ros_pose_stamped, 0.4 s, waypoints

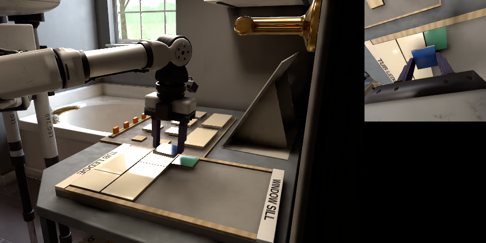R 668 161 76, -7 -1 -100, 97 22 -7, 55. Base. Camera 1070 -339 339, -56 77 -30, 81 58 0
pose: {position: {x: 0.6677, y: 0.1613, z: 0.0761}, orientation: {x: -0.623, y: -0.782, z: 0.025, w: 0.024}}
gripper: {position: 0.0546}
base: {forward: 0.0000, left: 0.0000, turn_left: 0.000}

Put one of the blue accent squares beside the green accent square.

pose: {position: {x: 0.7100, y: 0.1389, z: 0.0556}, orientation: {x: -0.623, y: -0.781, z: 0.028, w: 0.024}}
gripper: {position: 0.0446}
base: {forward: -0.0001, left: 0.0000, turn_left: 0.000}
